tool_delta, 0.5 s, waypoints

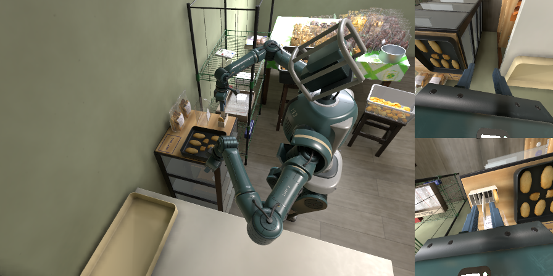R 20 864 1008, 0 100 0, -31 0 -95, 26. L -55 826 581, -36 91 21, -50 0 -87, 42. Base. Camera 1874, -6 74 67, 100 8 0

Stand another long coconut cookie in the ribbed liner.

R500503467500499500500 L500500500 B500500500
